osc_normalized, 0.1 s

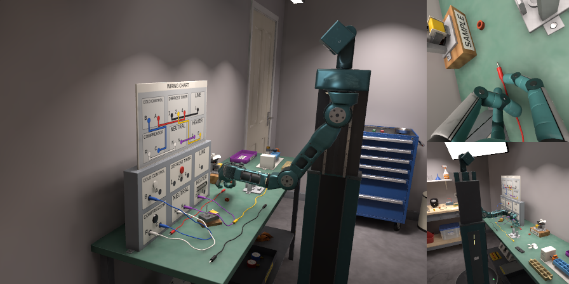R -84 -541 903, -55 -34 -77, 65 40 -64, 29, tips 0 29 107, 17 10 153, -17 10 152. Base. Camera 1483 82 1504, -89 -40 -21, -41 91 3

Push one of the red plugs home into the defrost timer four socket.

[-0.030, -0.018, -0.020, 0.000, 0.000, 0.000, 0.61, 0.000, 0.000, 0.000, 0.000, 0.000, 0.000, 0.000, 0.000, 0.000, 0.000, 0.000, 0.000]
